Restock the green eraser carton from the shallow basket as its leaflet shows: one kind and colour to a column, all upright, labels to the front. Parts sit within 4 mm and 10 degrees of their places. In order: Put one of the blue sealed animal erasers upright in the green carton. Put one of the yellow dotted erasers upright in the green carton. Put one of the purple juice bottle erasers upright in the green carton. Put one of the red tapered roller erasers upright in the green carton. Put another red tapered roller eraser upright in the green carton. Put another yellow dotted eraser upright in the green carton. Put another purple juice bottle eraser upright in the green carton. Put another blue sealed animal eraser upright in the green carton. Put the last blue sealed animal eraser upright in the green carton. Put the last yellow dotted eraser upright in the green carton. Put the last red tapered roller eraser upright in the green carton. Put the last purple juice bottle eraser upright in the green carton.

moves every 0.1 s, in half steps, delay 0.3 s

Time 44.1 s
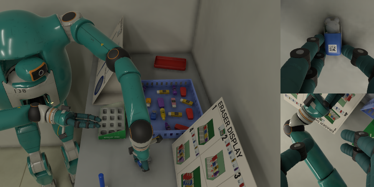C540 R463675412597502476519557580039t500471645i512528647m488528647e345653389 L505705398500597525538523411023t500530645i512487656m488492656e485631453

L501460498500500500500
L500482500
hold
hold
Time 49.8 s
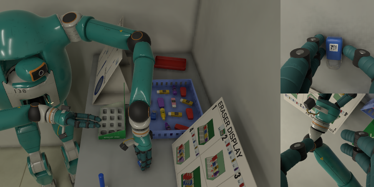C540 R463675412597502476519557580039t500471645i512528647m488528647e345653389 L508706396508598485455518588026t500532644i512488656m488490656e504626476

L500502500
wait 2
Lt500493500
Lt500497502
Lt500494500
Lt500492499
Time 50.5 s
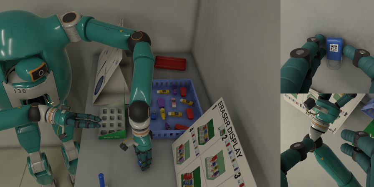C540 R463675412597502476519557580039t500471645i512528647m488528647e345653389 L508706395509598484455518588026t500532644i512488656m488490656e504626476

Lt500491498
hold
Li500502500m500502500
Lt500496499i500504499m500504500
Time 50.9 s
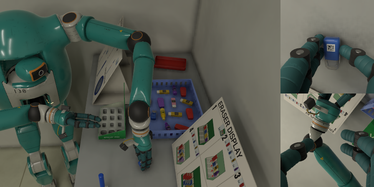C540 R463675412597502476519557580039t500471645i512528647m488528647e345653389 L508706396508598484455518588020t500525644i512487656m488489656e504626476

hold
hold
L499488502
L499470502i500503499m500503499
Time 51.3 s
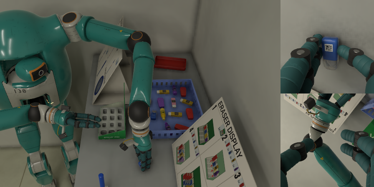C540 R463675412597502476519557580039t500471645i512528647m488528647e345653389 L508706396508598484455518588020t500523644i512485657m488487657e504626476

L499444502
L499432502t500495498
L499442502m500502500
L499462502e499476504
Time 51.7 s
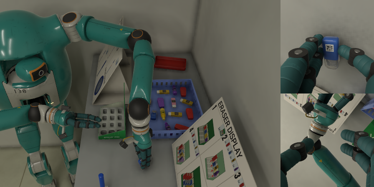C540 R463675412597502476519557580039t500471645i512528647m488528647e345653389 L508703396508598485455518588020t500524644i512486656m488488656e504624476

L500480500
hold
hold
R510496497489500501500 L498492499499496502500
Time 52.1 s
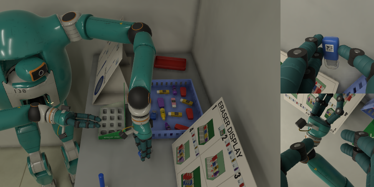C540 R463675412597502476519557580039t500471645i512528647m488528647e345653389 L508691396509598484455518588020t500524643i512486656m488488656e504618478

R521492494479500499500 L497482501501488504500
R528490493475500498500 L492474504502470513500
R528492493477500499500 L487472508502452520500
R522494493485500499500 L484474509504436525500
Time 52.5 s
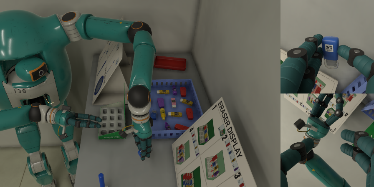C540 R464674412597501476519562577039t500471645i512528647m488528647e346653389 L508689396508598485453517586020t500524643i512486656m488488656e504617478

R512498496 L480478510507428528500
R510498497 L478480509511424529500
R510498497 L479480512514422528500
R511500498 L481480513516424527500e496490499
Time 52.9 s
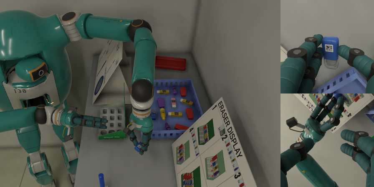C540 R470672410597497476519571568039t500471645i512528647m488528647e351651390 L505684398498599488421505562020t500524643i512486656m488488656e504615479

R511500499 L479480512518424527500e497488497
R509500499 L480480510523424525500
R510502497 L479484512528426524500
R510498495 L480480510528426522500
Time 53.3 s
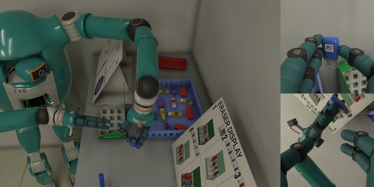C540 R472672410597497476519571568039t500471645i512528647m488528647e352651391 L500680401484599493402485516020t500524643i512486656m488488656e504614479

R510500497 L480480510531426521500
R509500499 L479482512533430520500
R509500499 L482484511533436520500
R511500498 L487488508526452515500
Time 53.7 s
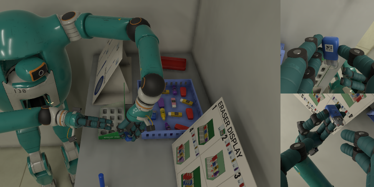C540 R474672409597497476519571568039t500471645i512528647m488528647e354651391 L495675403467594499418471451020t500524643i512486656m488488656e503613478

R511500498 L492494506518470508500
R509500499
R507500498e509494503 L498498499502496501500
R507500498
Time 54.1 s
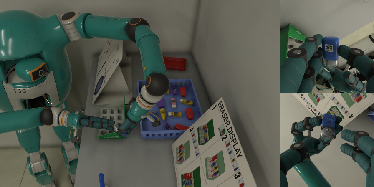C540 R476672409597497476519571568039t500471645i512528647m488528647e355651392 L491672406456590503449478417020t500524643i512486656m488488656e502613477

hold
hold
R500500500
hold
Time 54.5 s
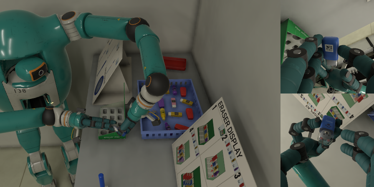C540 R478672408597496476519571568039t500471645i512528647m488528647e357650392 L491671406455589503453479414020t500524643i512486656m488488656e502613477

hold
R504502495t500504500i500495500m500495500
R508502490
R508504488500498500500t500504500
R508504490
R504502493
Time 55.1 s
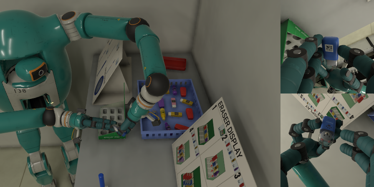C540 R478672407597497476519571568035t500473645i512526647m488526647e357651392 L491671406455589503452479415020t500524643i512486656m488488656e502613477

Rt500503499i500497499m500497499
Rt500499500i500500501m500500501
Rt500503500i500498500m500498500
Rt500503502i500501501m500497501
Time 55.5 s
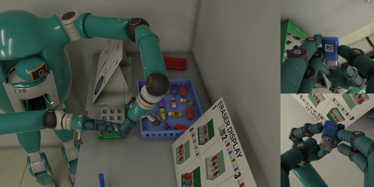C540 R480673406597497477519571568030t500476645i512523646m488523646e358651393 L491671406455589503452479415020t500524643i512486656m488488656e502613477

Rt500506500m500493498
Rt500508499i500501500m500493498
Rt500509498m500493498
Rt500509498m500493498
hold
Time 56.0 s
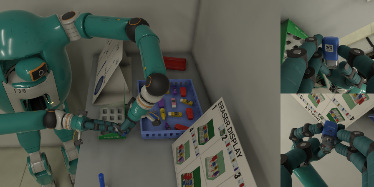C540 R480673406597497477519571568023t500481646i512522647m488519646e358651393 L491671406455589503453479415020t500524643i512486656m488488656e502613477

Rm500492497
Rt500507497
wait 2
Lt500507501i500499500m500499500
Li500499500m500499500
Lt500506500i500501500m500501500
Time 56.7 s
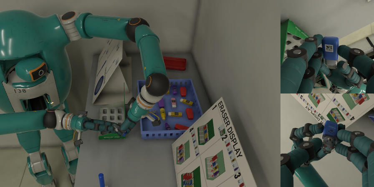C540 R480673406597497477519571568020t500484645i512523647m488519646e357651393 L491672406455589503452479415020t500524643i512486656m488488657e502613477

Lt500506500i500501500m500499500
Lm500499500
Lt500502500
hold
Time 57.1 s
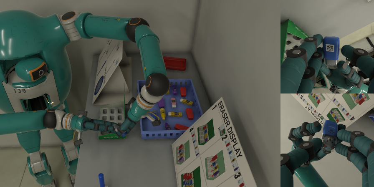C540 R480673406597496477519571568020t500484645i512523647m488519646e357651393 L491672406455589503452479415026t500530644i512486656m488488657e502613477

L500500500
Lt500501500
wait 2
R499500502 L508494503
R496500505 L519488506
R486502516504498506500 L538484519501500498500m500499500
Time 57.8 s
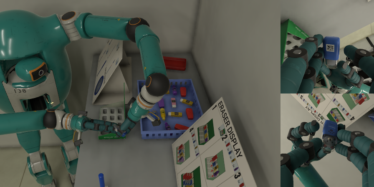C540 R480673406597496477519571568020t500484645i512523647m488519646e357651393 L491672406455589503452479415030t500534644i512486656m488488656e502613477

R479506531511496512500 L554486540503500492500e509484524
R479508561519492525500 L568498567505500487500e517480548
R480514588528490537500 L575512591506502483500e525482570
R483518604531490546500 L578524605507502479500t500499500
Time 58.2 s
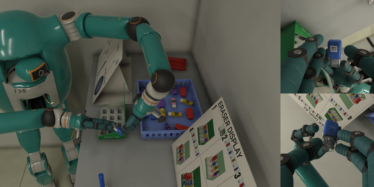C540 R478673408597500478516570570020t500484645i512523647m488519646e357650392 L497669409456590504452480414028t500534644i512486656m488491656e503612478

R485522611533492551500e561406521 L580528607508500477500
R487518612533494551500e568400536 L582524608508500477500
R490524609533496551500 L579528609508500477500
R498534592528496541500 L579528609508500477500
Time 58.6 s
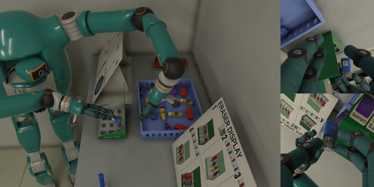C540 R474677428594530488493555583020t500484645i512523647m488519646e362638391 L513672428469595508450490414027t500534644i512486656m488492656e508609492

R508540570521498526500 L580526607508502477500
R514548541511500510500 L580528607508502477500
R516548516505500498500 L580528607508500477500
R511536504 L580526607508500477500
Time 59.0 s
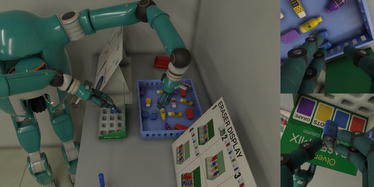C540 R473684450580560501477530593020t500484645i512523647m488519646e375621400 L532678452485598512449503414027t500533644i512486656m488492656e510607510

R506520500 L575526604508500477500
R504508499 L563532589505500480500
L547538567503502484500
L528532537
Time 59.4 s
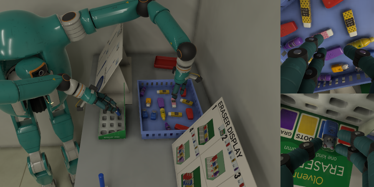C540 R476692454580560503476526594020t500484645i512523647m488519646e380629403 L550684475502598517451516415027t500533644i512486656m488492656e510608524

L511522512501500496500
L501512503
hold
L500500500
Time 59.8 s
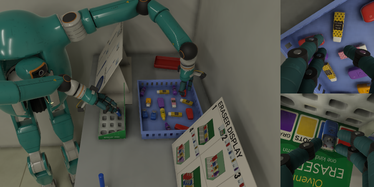C540 R476693454580560503476526594020t500484645i512523647m488519646e380630404 L559691487511598519452522415027t500533644i512486656m488492656e509609531

hold
R500502500500498500500
R501510498500492500500 L499502497501506503500
R502518494499486502500 L499504497504512506500
R499516496499490502500 L499514497505516510500e505502480
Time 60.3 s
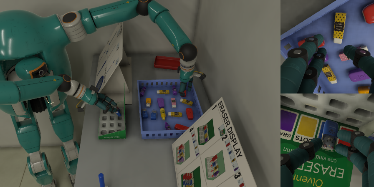C540 R476693454580560503476526594020t500484645i512523647m488519646e380630404 L559692487511597520452522415027t500533644i512486656m488492656e509610531

R499510497 L499524497504518512500e506506477
R497508501 L500532500504514508500e506506477
R496506501 L499540502503508503500e506512481
R497500501501500503500 L500534500
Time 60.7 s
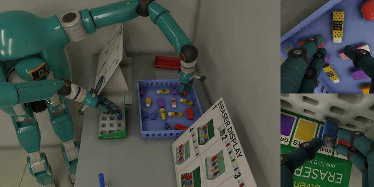C540 R476696453579561509470526592020t500484645i512523647m488519646e379630403 L558694487508597521445522420027t500533644i512486656m488492656e510610529

R500502500501500509500 L499530502
R506500500497498520500 L500520500
R513500500496500530500 L499518502
R517500499497500533500 L500512500
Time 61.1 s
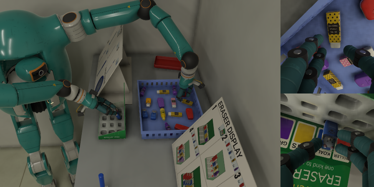C540 R476697453578561509470525592020t500484645i512523647m488519646e379631403 L558702487506597523438522424027t500533644i512486656m488492656e511612525

R520500498498502531500e542426569 L500508500
R520502498499502529500e532466555
R517506499499502529500e527500539 Lt500499499
R510506501499500521500e518512521
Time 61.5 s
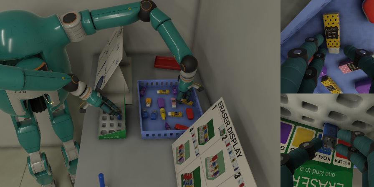C540 R477697453568573509465521591020t500484645i512523647m488519646e387615412 L558705487506597523439522424027t500533644i512486656m488492656e511614524

R501504503501498511500e508508507
Lt500499499
Lt500501500
Lt500498500
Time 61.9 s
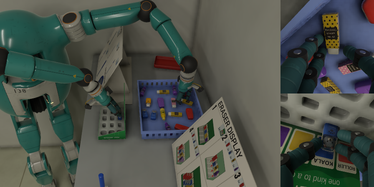C540 R481698453550586508462514591020t500484645i512523647m488519646e393612421 L558706487506597523439522424026t500532643i512486656m488492656e511614524

Lt500497502
Lt500496501
Lt500495501
Lt500494500
Lt500494500
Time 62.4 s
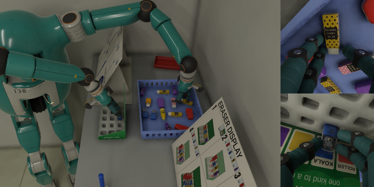C540 R481698453549587508461513591020t500484645i512523647m488519646e393612421 L558706487507597523439522424024t500530643i512486656m488492656e511614524

Lt500493499
Lt500492499
Lt500492498
Lt500491498
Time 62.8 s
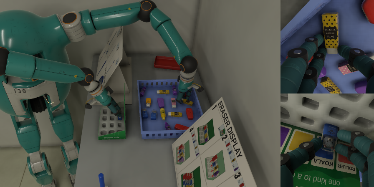C540 R481698453549587508461513591020t500484645i512523647m488519646e393612421 L558706487507597523439522424018t500524644i512486656m488492656e511614524

Lt500491497
Lt500491497
Lt500491497
Rt500506498m500492498 L502500501t500491497m499499500
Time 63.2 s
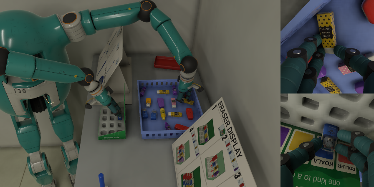C540 R481698453549587508461513591020t500484645i512523647m488519646e393612421 L558706487506597523439522424013t500517643i512484656m488490656e511614524

R499504502t500503499m500496499 L502492501m499500500
Rt500499500m500501500 L500478500
R499502502t500498500i500502500m500502500 L499454497
R499502502t500497500i500504500m500503500 L498434495
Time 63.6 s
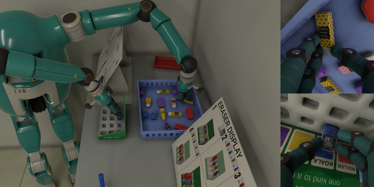C540 R481698453549587508461513591020t500484645i512523647m488519646e393612421 L558706487506597523439522424011t500513642i512482657m488487657e511614524

Ri500502500 L497438497
Ri500499500 L497456497
R500494500t500496500m500499500 L498476499
R500486500i500498500m500499500
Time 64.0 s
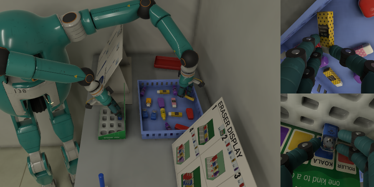C540 R481698454549587508461513591024t500482645i512524647m488522646e393612421 L558696486507597522439522424010t500511642i512481657m488486657e510611527

R498474499t500497500 L500498500
R496468501i500499500
R490464499t500499500m500501500
R484466499
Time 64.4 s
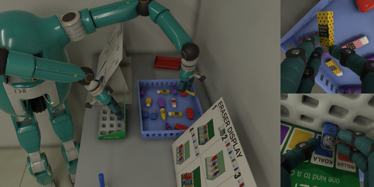C540 R481697454549587508461513591027t500478645i512524647m488522646e393611421 L558690486507597522439522424011t500511642i512481657m488486657e510609529

R484478499
hold
hold
hold
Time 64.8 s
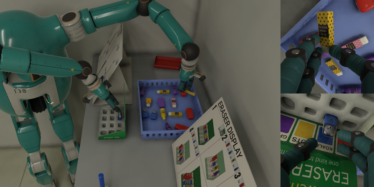C540 R479689454549587508461513591029t500477645i512523647m488522646e390606419 L558690486507597523439522424011t500511642i512481657m488486657e510609529

R495492496502502501500t500496500i500503500m500503500 L498492495500502500500
R489484490506508500500 L490480486496508501500
R486476474519524500500i500503500m500503500 L472468465489524501500
R487472458534540501500e464494458 L453460446485538499500
R492474442546552503500e458504450 L439460426482550498500
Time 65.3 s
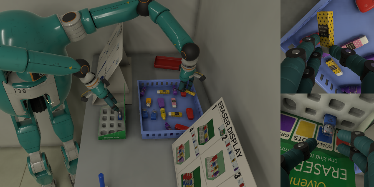C540 R478688453549587508462513591030t500476645i512523647m488523646e389605418 L557689486507597523438522424011t500511642i512481657m488486657e510609529

R499476434554560504500e457516447 L432462415480558497500
R502476431556564504500 L430464413479560493500
R502474431557562507500 L433462412480560489500
R502476431558560509500 L433462412481560487500
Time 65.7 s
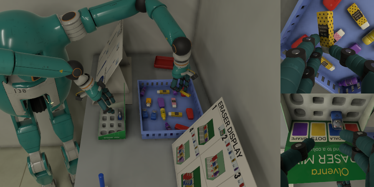C540 R475683447551585513482496598036t500473645i512526647m488526646e382603410 L550683477511599512424516437011t500511642i512481657m488486657e508606534

R500478430559560512500 L431466411482558485500
R500476430561558514500e469528473 L429470410483558482500
R502476431560556516500 L427476410484558478500
R502474431559556518500 L427482410485558476500e507490462
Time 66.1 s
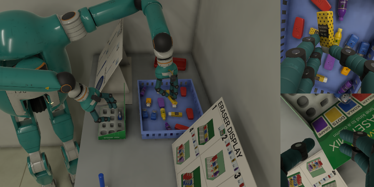C540 R475677430557579524533451581036t500472645i512526647m488526646e373610400 L533673455519598488403516480011t500511642i512481657m488486657e507605535

R502478431561554519500 L425490411486556474500e507490456
R502476431562552521500 L425496411485554470500e505494447
R502482433564550524500 L423512415488552466500
R505472434560548523500e506532500 L425514417486550466500
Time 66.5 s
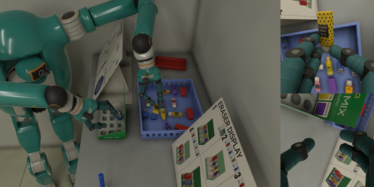C540 R475671415560572533566431530036t500472645i512526647m488526646e367616395 L517668436525591468407532520011t500511642i512481657m488486657e508604528

R505482442557544524500e513542505 L428524427488544466500
R511496461542532519500e521536512 L446522448492532474500
R518504483526520511500e528520518 L467514468493520483500
R524516504513510505500e529516520 L486508487497510490500
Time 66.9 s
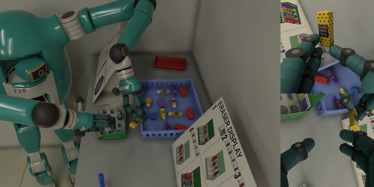C540 R476666402564565541576439478036t500472645i512526647m488526646e367622394 L503668419529582450428553545011t500511642i512481657m488486657e509604515

R526522515e527514520
R520520515e520512515
R513512511e514506509
Re507502504
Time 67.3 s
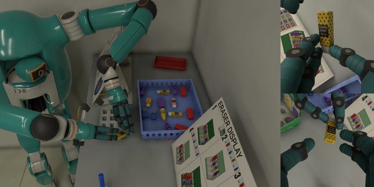C540 R479666396566560546574460446036t500472645i512526647m488526646e372628397 L492672408531573439450567555010t500511642i512481657m488486657e510606505

hold
R500500500
hold
hold
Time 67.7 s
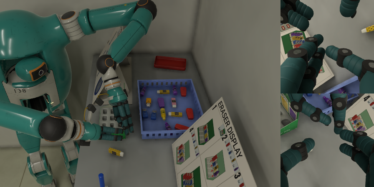C540 R482669398566560546574460446036t500472645i512526647m488526646e375630400 L492672408531573439450567555001t500506640i512486656m488490656e510606505

hold
Lt500508504
Lt500511505
Lt500511504
